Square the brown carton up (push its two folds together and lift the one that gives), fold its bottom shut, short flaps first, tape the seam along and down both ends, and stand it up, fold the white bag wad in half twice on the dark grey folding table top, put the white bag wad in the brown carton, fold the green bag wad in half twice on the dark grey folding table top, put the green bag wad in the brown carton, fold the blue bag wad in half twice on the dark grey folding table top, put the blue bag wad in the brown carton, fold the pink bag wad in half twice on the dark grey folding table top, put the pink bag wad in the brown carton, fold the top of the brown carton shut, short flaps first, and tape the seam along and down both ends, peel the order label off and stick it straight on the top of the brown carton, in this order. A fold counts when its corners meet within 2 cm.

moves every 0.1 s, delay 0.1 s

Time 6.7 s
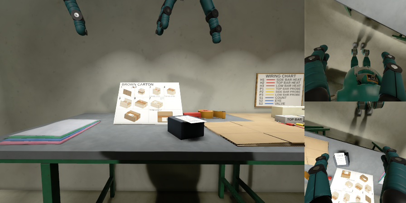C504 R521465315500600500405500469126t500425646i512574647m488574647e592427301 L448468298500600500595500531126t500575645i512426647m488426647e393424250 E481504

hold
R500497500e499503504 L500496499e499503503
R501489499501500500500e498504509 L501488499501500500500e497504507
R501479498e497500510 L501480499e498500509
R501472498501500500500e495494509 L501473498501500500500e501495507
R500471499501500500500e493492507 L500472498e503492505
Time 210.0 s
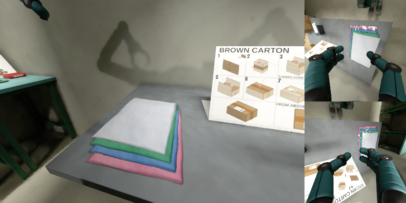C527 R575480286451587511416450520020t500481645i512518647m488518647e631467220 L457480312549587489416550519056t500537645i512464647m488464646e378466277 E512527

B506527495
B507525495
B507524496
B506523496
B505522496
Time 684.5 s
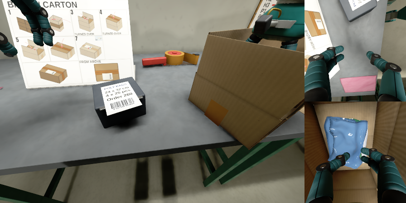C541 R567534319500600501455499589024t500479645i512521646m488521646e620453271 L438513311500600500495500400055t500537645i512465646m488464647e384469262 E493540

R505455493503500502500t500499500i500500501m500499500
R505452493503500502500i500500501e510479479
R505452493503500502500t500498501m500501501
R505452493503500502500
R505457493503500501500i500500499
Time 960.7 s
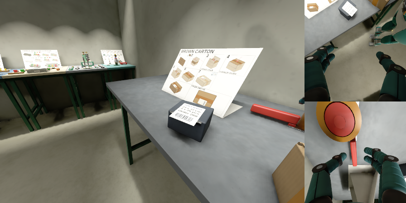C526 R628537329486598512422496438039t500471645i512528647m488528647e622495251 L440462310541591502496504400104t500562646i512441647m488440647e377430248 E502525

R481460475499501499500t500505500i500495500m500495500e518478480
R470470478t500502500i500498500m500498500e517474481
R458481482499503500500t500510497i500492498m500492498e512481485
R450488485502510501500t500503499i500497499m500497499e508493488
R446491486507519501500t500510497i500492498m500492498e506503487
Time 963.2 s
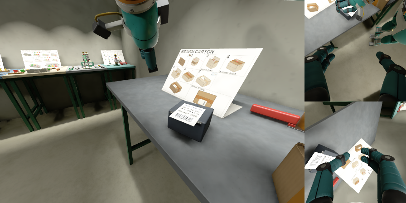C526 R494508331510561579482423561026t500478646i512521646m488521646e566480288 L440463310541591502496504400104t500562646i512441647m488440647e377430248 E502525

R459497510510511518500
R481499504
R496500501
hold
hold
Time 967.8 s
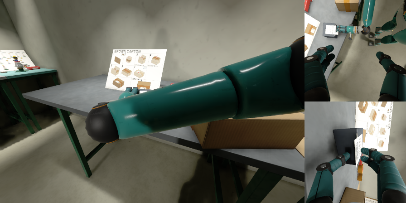C526 R482547349506526596502404526026t500478646i512521646m488521646e548506280 L440463310541591502496504400104t500562646i512441647m488440647e377430248 E502525

R500500502
hold
Rt500505500i500496500m500496500
Ri500495500
Rt500506500m500496500
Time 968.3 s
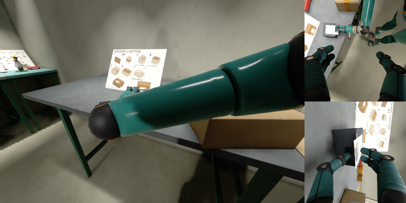C526 R482547350506526596502404526022t500480646i512520646m488519646e548505281 L440463310541591502496504400104t500562646i512441647m488440647e377430248 E502525

Rt500506500i500495500m500495500
Rt500506500i500495500
Rt500506500i500495500m500495500
Rt500506500i500495500m500495500
Rt500506500i500495500m500495500
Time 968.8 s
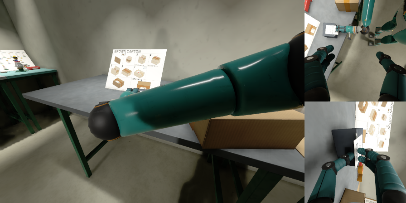C526 R482547350506526596502404526006t500489646i512512647m488513646e548505281 L440463310541591502496504400104t500562646i512441647m488440647e377430248 E502525

Ri500495500m500495500
Ri500495500m500495500
Rt500502499i500499499m500499499
Rt500512494i500492496m500493496
Rt500521488i500485493m500486493
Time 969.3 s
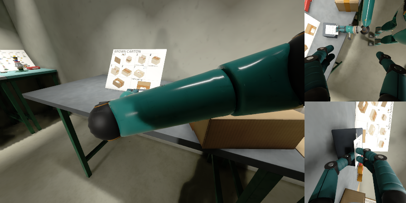C526 R482547350506526596502404526000t500493646i512509647m488509647e548505281 L440463310541591502496504400104t500562646i512441647m488440647e377430248 E502525

Rt500526484i500480490m500481490
Rt500524485
Ri500480490m500481491
Rm500481491
Ri500480490
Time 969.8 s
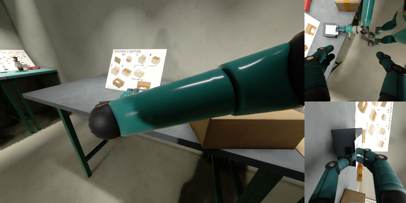C526 R482547350506526596502403526000t500496645i512508646m488508646e548505281 L440463310541591502496504400104t500562646i512441647m488440647e377430248 E502525

hold
R500500499
R500496498
R500492498
R500489497
R500486495
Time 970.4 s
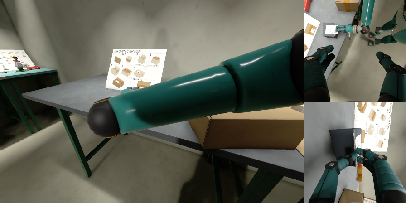C526 R482545350506526596502404526000t500497644i512508646m488508646e548504281 L440463310541591502496504400104t500562646i512441647m488440647e377430248 E502525

R500483496
R499482497
R499482498
R500482497e502489505
R500480496e502487505
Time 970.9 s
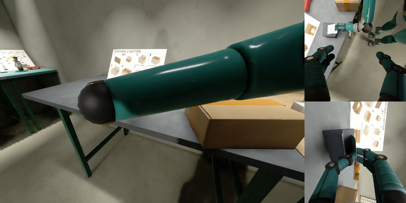C526 R482536348506527596502404526000t500497644i512508646m488508646e550501283 L440463310541591502496504400104t500562646i512441647m488440647e377430248 E502525

R500479495
R500478494
R500478494
R499478494
R499479494
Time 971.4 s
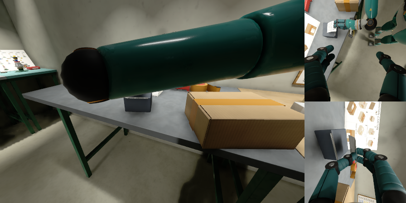C526 R482524345506526596502404526000t500497644i512508646m488508646e552495285 L440463310541591502496504400104t500562646i512441647m488440647e377430248 E502525

R499487497t500521487e499491503
R500496499
hold
hold
E498500
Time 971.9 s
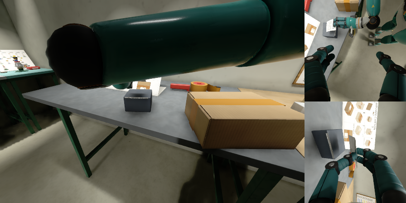C526 R481520344506526596502404526000t500497644i512508646m488508646e552492286 L440463310541591502496504400104t500562646i512441647m488440647e377430248 E502525

E481499
E452497
E418494
E392493
E382492
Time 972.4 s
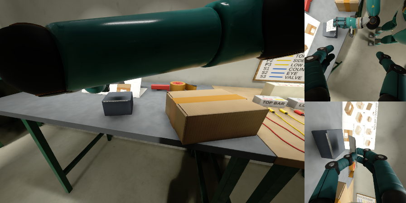C525 R456520337485526595496404526000t500497644i512508646m488508646e538492296 L423463295539591511518504402104t500562646i512441647m488440647e375430221 E489525

E390493
E417495
hold
hold
hold
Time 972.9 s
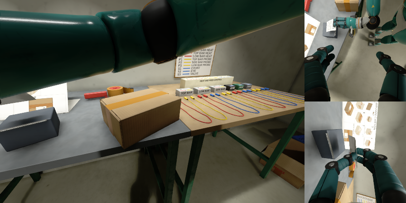C523 R411521306443526578485404521000t500497644i512508646m488508646e503493307 L401464253530591528561504421104t500562646i512441647m488440647e392431165 E462523

hold
Ri500480489m500481490
hold
hold
R517495510501491500500
R534491519501483499500
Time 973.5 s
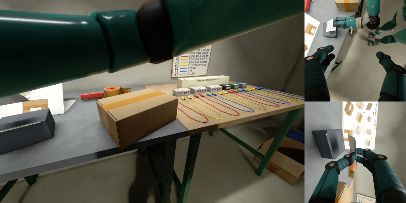C523 R410521304442526577484404521000t500497644i512508646m488508646e502493307 L401464251529591528562504422104t500562646i512441647m488440647e393431164 E461523

R543490523500480498500e566479550
R543490522499479499500e571474542
R541490521500479499500e577472534
R541491520500479498500e580471524 L502502502t500495500i500503500m500503500
R541492521500479498500e581471515 L515510516501500500500t500488500i500511500m500511500
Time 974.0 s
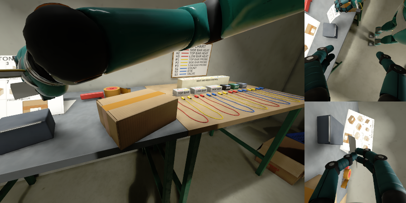C523 R432515315417527549476404513000t500497644i512508646m488508646e536482329 L401464251529591529562504422104t500562646i512441647m488440647e393431164 E461523

R541493522500478499500e579472505 L530520531t500488500i500511500m500511500
R541494522499478499500 L536524538502500500500i500511500m500511500
R540494522499479499500 L537523539t500495500i500511500m500511500
R538496521500480499500 L537523537502500500500t500496500i500511500m500512500
R537499520500480498500 L537524537503500500500t500495500i500512500m500512500e503495534
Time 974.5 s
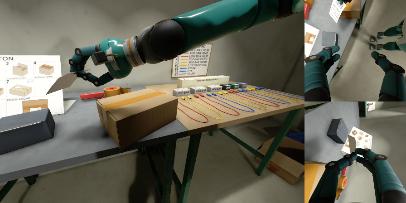C523 R454512326405529514471404503000t500497644i512508646m488508646e576469330 L418474268529591530562506422075t500548646i512456647m488456647e392430175 E461523

R536501519500481498500 L536524538t500493500i500512500m500512500
R535502519500481498500t500520488i500480489 L537524538503500500500t500492500i500512500m500512500
R535503519500481498500 L536524538t500491500i500512500m500512500
R534503519500481499500 L536523538503500500500t500489500i500507500m500507500e512499543
R534503518500481499500 L536523538t500488500i500506500m500506500e515500544
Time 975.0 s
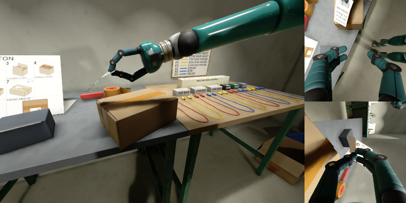C523 R474512336407533481468406492000t500496644i512508646m488508646e595472322 L438487289530589533562508422047t500538646i512474647m488474647e395429197 E461523

R533504518499481499500 L537523538503499500500t500487500i500504500m500504500e517502543
R533505518499481499500 L536525538503499500500t500496499i500505499m500505499e520505544
R533504518500481499500 L536524538503500500500t500489496i500511497m500511497e523507543
R533504518500481499500 L536523537t500496499i500502499m500502499e525510542
R530505517500482499500 L536524537502500500500t500489497i500506498m500506498e527512541
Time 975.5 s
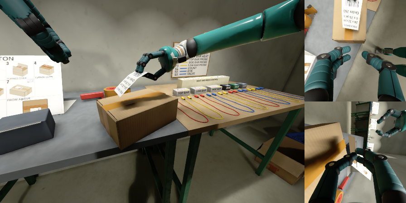C523 R491514344418534453471406482000t500496644i512508646m488508646e594476323 L456499307529588537563511423026t500525645i512481646m488481646e406431221 E461523

R518505510499489499500 L536525538503500500500t500501502i500495502m500495502e530515540
L534521535503500500500e530515535
R500498499 L522511521
L507505507i500498500m500498500
hold
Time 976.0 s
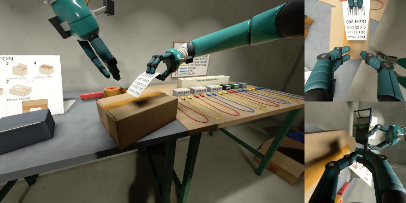C523 R500516348427534440474406479000t500496644i512508646m488508646e588479325 L474511325530587539563513423025t500521646i512479647m488479647e421438240 E461523

hold
R500510499
R502519498
R502520498501500499500
R501515499
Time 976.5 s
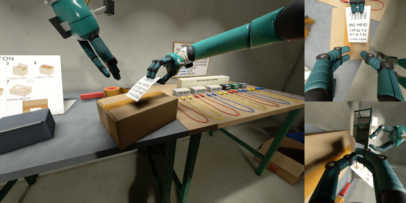C523 R500521348427534440473406478000t500496644i512508646m488508646e588481325 L474510325530587540563514423025t500522646i512479647m488479646e421438240 E461523

R502511500503499497500
R503510502505500494500
R502509503506500492500
R502510502507500491500
R503509502508500490500
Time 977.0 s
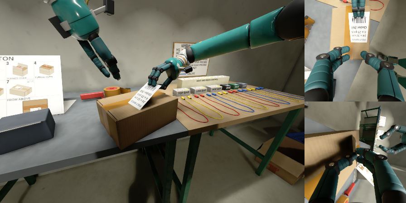C523 R501527348432546443465411471000t500497644i512508646m488508646e587480325 L474510325530587540563514423025t500522646i512479647m488479646e421438240 E461523

R503508503509500490500m500480489 L501501500
R503508502510500489500 L504504503
R502508501510500488500 L507508506
R501506501510501489500 L508510507
R500505501509500490500 L508510507
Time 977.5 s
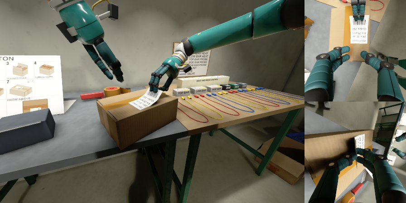C523 R503532350443568453448426457000t500496644i512508646m488508646e588475326 L476513326530587540563514423025t500522646i512479647m488479646e422439241 E461523

R500502500505500494500 L509509507
L509509508
L509510508
L509510507
L508509507
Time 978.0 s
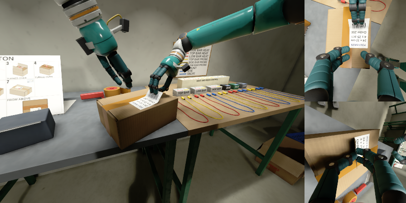C523 R503533350448574458443433453000t500496644i512508646m488508646e588472326 L481518330530587539563513423025t500522646i512479647m488479646e427444246 E461523

L508509507
L508510506
L508512507
L511519509
L513526511e517517511
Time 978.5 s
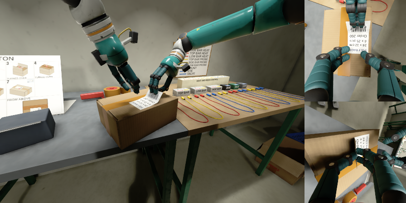C523 R503533350448574457443433453000t500496644i512508646m488508646e588472326 L485524334530587540563513423025t500522646i512479647m488479646e431448250 E461523

L511525509
L507520506
L503516502
Rt500519489i500479489 L501512500
L500507500
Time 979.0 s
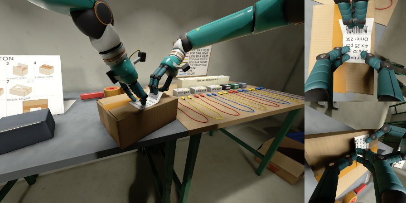C523 R503533350448574457443433453000t500496644i512508646m488508646e588472326 L490535337530587540563513423025t500521645i512479646m488479646e438457254 E461523

L500505501
R500501501 L502499503t500502501
L506493506
L512493511t500502501
L515498512
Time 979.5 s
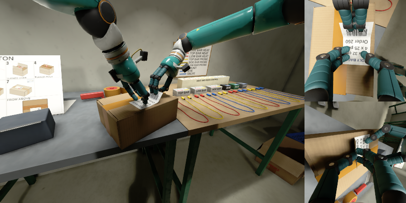C523 R503533350448574457443433453000t500496644i512508646m488508646e588472326 L492533339530587539563513423026t500522646i512479646m488479646e439458254 E461523

L510507507t500500499
L503511503
L499509501
L499508500t500500501
Lt500501501i500501500
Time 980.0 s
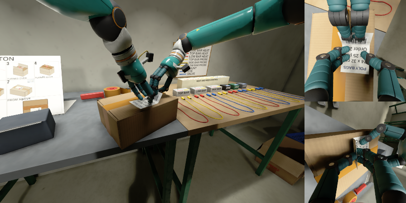C523 R503534350448574458443433453000t500496645i512507646m488508646e588472326 L495535342530587540563513423025t500522644i512479646m488479646e444461257 E461523

Lt500498500i500504499m500503499
Lt500494498i500507498m500507498
Lt500493498m500508498
R500500501 Lm500506499
Lt500497500
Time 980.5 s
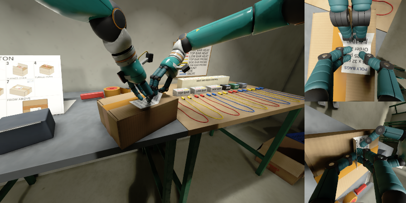C523 R503534350449574457443433453000t500496645i512507646m488507646e588472326 L495535343530586540563514423015t500516643i512485645m488483645e444462256 E461523

Lt500498500
hold
Rt500517491i500482491m500483492 Lt500508503i500493502m500496502
Rt500507497i500492497m500493497 Lm500495502
Rt500499500i500501500m500501500 Lm500494502
Rt500498500i500502500m500502500 Lt500508502m500494502
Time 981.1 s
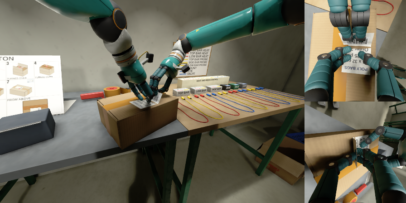C523 R503534350448574457443433453000t500496645i512507646m488507646e588472326 L495535342530586541563514424015t500516644i512483646m488483645e444461257 E461523

Rt500497500i500503500m500503500 Lt500509502m500494502
Rt500497500i500504500m500504500 Lt500510503m500494503
Rt500487499i500510500m500511500 L500500500500500500500t500510503
Rt500484499 Lt500510503m500494502
Rt500484499i500507500 Lt500509502m500498500
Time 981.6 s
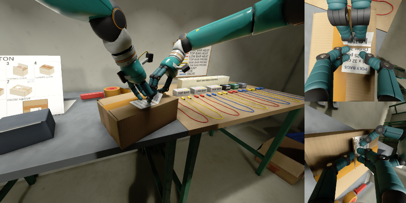C523 R503534350448574458443433453003t500491645i512511646m488511646e588472326 L495535342530586540563514424022t500519644i512479647m488479647e444461257 E461523

Rt500489499 Lm500502499
Rt500494500m500501501 Lm500504499
Rt500497500 Lm500503499
R502500502t500499501 L500506498
R505498503t500501501 L500510496499500500500t500503501
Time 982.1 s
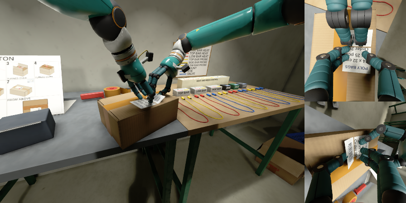C523 R503534350448574457443433453029t500474644i512520646m488520647e588472326 L495535343530586541563514424029t500525646i512479647m488478647e444461257 E461523

R507498504t500502501 L500511496t500503502
R508499506t500503500 Lt500503502
R507499506t500503500
Rt500503500 L498510498499501502500
R504498504t500503499
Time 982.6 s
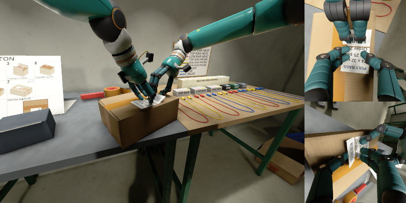C523 R504533350448574457443432453027t500476646i512520646m488520647e588472326 L496535342531586541564513424025t500522645i512479647m488479647e443462257 E461523

hold
Rt500501499i500502500m500501500
R502498503502500498500t500495499i500506500m500506500 Lt500506502
R501498502503500496500t500494499
R500498501504501496500t500494499
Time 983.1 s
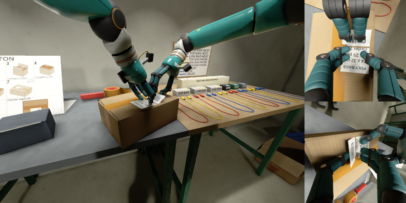C523 R505533351449575457443433452027t500477646i512522646m488522647e588472326 L496535342531586540563513424025t500521645i512479647m488479647e443462257 E461523

R501498501504501496500t500496499i500502500 Lt500507503
R500498501504500495500
R498500499503500495500t500501500
R497500499503500496500
R498499499504500496500
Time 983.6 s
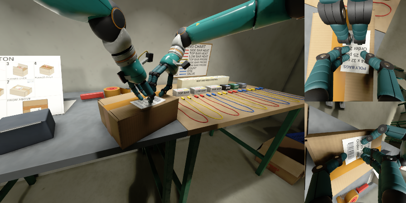C523 R504533351455581463437441449038t500471645i512526646m488526647e588469326 L496535342531586540563513424025t500521646i512479647m488479647e443462257 E461523

R498499499504500496500
R498499500503500496500 Lt500508502
R497499500503500496500
R497500499503500496500
R498500499503500497500
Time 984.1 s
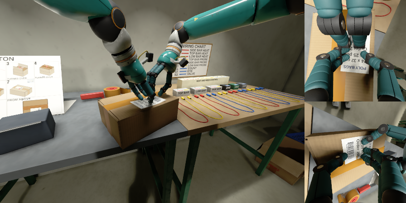C523 R504532350461586468433450445036t500473645i512526646m488526647e587467326 L496535342531586540563513424025t500522645i512479647m488479647e443462256 E461523

hold
Lt500508502
hold
R500500501
R504497504
R510494509
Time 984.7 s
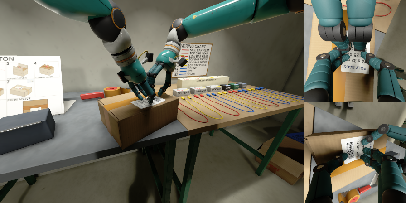C523 R503532350463588471432453444036t500473645i512526646m488526647e587466326 L496535342531586540563513424026t500522645i512479647m488479647e443462256 E461523

R516490514
R521488516
R525485518 L500505500
R530482521 L504498503
R533480523 L510496508t500507502
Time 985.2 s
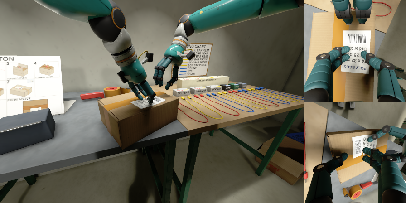C523 R513526356463588471432453444036t500473645i512526646m488526647e590464324 L495535342531586540563513424026t500522645i512479647m488479647e444462257 E461523

R533480522 L516498512
R523487515 L512504510t500496499
R510495506 L506511504t500494498
L500511501t500494499
R499502500 Lt500495499
